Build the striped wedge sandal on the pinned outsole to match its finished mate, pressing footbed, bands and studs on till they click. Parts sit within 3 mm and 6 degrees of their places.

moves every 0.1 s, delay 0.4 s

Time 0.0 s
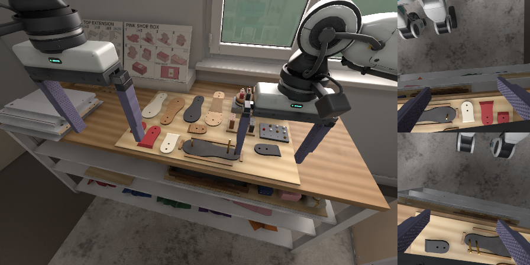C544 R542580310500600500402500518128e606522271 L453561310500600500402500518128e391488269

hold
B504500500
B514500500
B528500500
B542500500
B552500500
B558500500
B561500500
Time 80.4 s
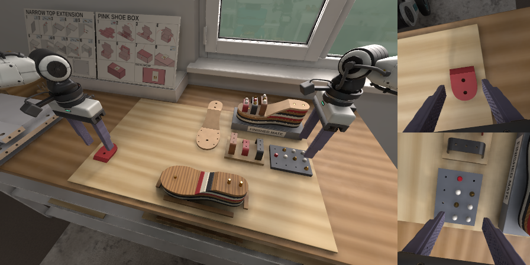C544 R587601336500600500525500597073e613529266 L418605339500600500404500528070e378524277

L500518500501500500500
L500515500
L500508500
L500503500
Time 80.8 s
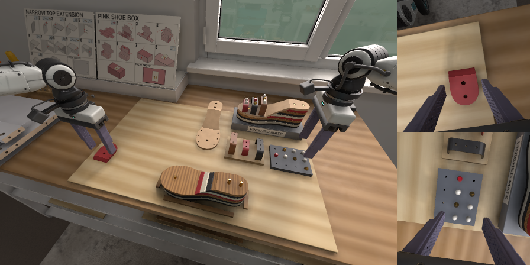C544 R587601336500600500525500597073e614529266 L418610339500600499404500528070e378526278

hold
L500500500500500500460
L500500500500500500460
L500500500500500500460
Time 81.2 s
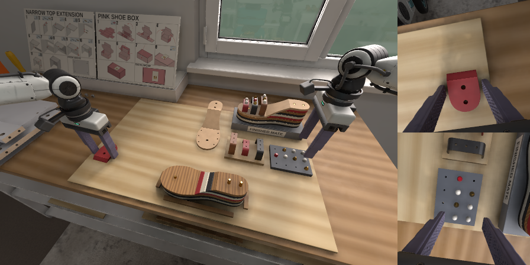C544 R587601336500600500525500597073e614529266 L418616339500600500404500528070e379527279

L500500500500500500460
L500499500500500500490
L500494500500500500490
L503488499500501500490
L515487495500506500500e502491501
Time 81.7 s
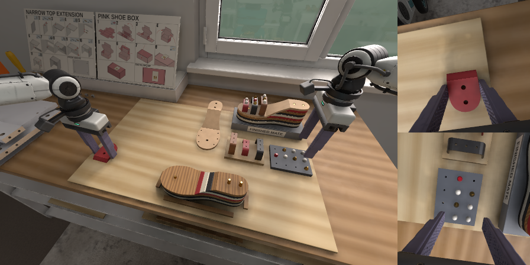C544 R587601336500600500525500597073e613529266 L418616339500600500404500528059e379528279

L527488490500511500500
L536489487499515500500
L541489485499517500500
L543490484500518500500
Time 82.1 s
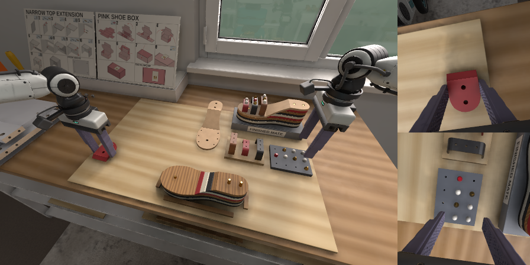C545 R587601336500600500525500597073e614529266 L418614339500600500404500528058e378527278

L542490485500518500500e515489514
L541490485499518499500
L542489485499518499500
L542490484500518499500
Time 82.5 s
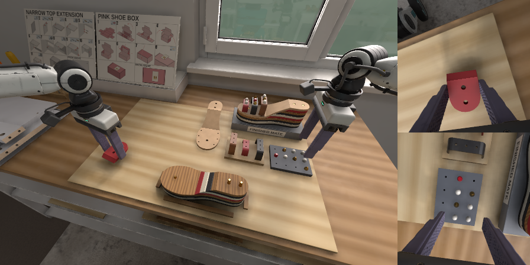C544 R587601336500600500525500597073e614529266 L433608334500600500412500548058e382524282

L542490484500518500500
L542490485500518500500e526489517
L542490485500518499500e529488516
L542490485500518499500
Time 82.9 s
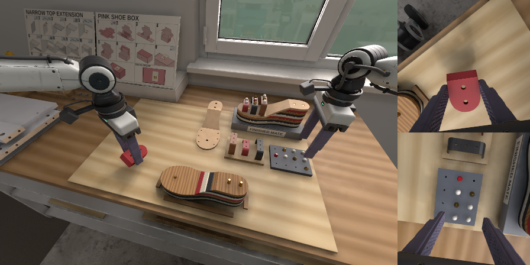C544 R587601336500600500525500597073e613529266 L451604328500600500428500570058e389519289

L542490484499518500500
L542490485499517500500
L542491485500517499500e535493512
L542491485500518499500e536492510
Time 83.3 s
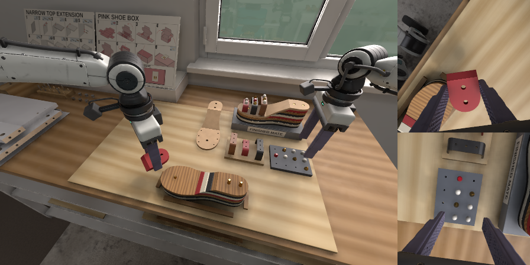C545 R587601336500600500525500597073e613529266 L467600322499600500447499585058e401515296

L542491485500518499500e537493508
L542492485500518499500
L542493485500518499500
L542494485500518500500
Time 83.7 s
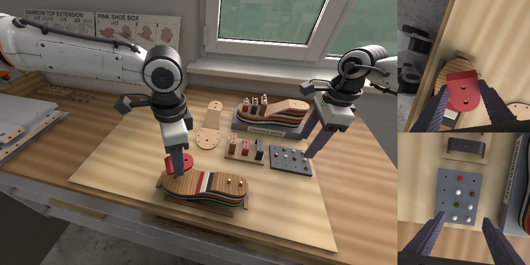C544 R587601336500600500525500597073e613529266 L486596315499600500472500596058e416512303

L541496485500517500500
L533501488500513499500e531501500
L523505492500509499500
L512503496500505499500
